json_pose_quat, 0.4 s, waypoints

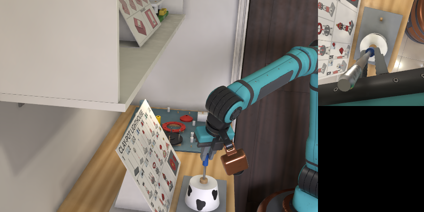R 315 626 955, 29 -23 -93, -64 -76 -1, 16. Camera -152 1630 1557, 51 -78 -37, -83 -56 3
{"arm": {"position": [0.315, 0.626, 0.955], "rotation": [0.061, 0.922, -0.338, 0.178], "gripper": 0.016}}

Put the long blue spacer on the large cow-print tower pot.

{"arm": {"position": [0.314, 0.627, 0.905], "rotation": [0.060, 0.923, -0.337, 0.177], "gripper": 0.000}}
